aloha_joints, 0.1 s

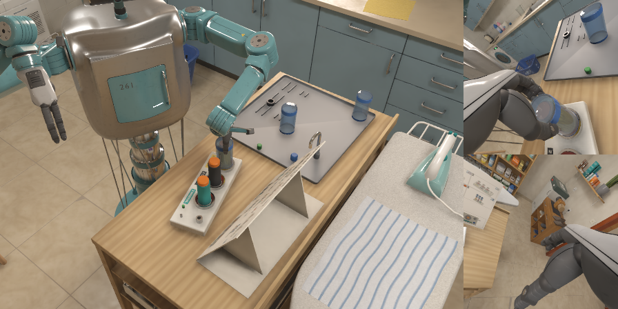R joints 107 53 -51 109 81 -111 49, 442 -273 443, 0 0 -100, 100 0 0, 96, tips 15 -12 123, 21 106 124, 4 106 125. L joints 100 27 -109 87 119 -104 -140, 401 190 136, 0 1 -100, 95 -32 0, 50, tips 15 -14 124, 24 -79 125, 6 -79 125. Torso joints 366. Base. Camera 1342 -221 1142, -63 29 -72, 43 90 0
[1.753, 0.476, -1.895, 1.527, 2.074, -1.808, -2.447, 0.52, 0.015, -0.014, 0.124, 0.024, -0.079, 0.125, 0.006, -0.079, 0.125, 1.860, 0.919, -0.896, 1.896, 1.410, -1.945, 0.855, 1.00, 0.015, -0.012, 0.123, 0.021, 0.106, 0.124, 0.004, 0.106, 0.125, 0.366, 0.000, 0.000, 0.000]

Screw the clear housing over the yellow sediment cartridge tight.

[1.753, 0.459, -1.893, 1.546, 2.036, -1.832, -2.510, 0.36, 0.011, -0.040, 0.119, 0.023, -0.065, 0.123, 0.007, -0.065, 0.122, 1.860, 0.919, -0.896, 1.896, 1.410, -1.945, 0.855, 1.00, 0.015, -0.012, 0.123, 0.021, 0.106, 0.124, 0.004, 0.106, 0.125, 0.366, 0.000, 0.000, 0.000]
